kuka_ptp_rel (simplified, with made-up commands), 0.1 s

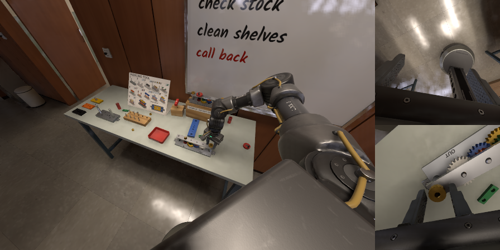R joints 86 50 -122 100 -56 -8 -152, 462 -389 83, 0 0 -100, 94 35 0, 40. L joints -27 139 29 104 -70 39 135, 466 429 474, 0 0 -100, 0 -100 0, 110. Torso joints 900. Base. Head -28 46. Camera 121 -38 747, 61 -33 -72, -47 -88 0

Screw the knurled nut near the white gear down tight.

R: PTP_REL {A1 0.00, A2 0.02, A3 -0.01, A4 0.00, A5 0.02, A6 0.00, A7 -0.08}
R: GRIP(18.9)
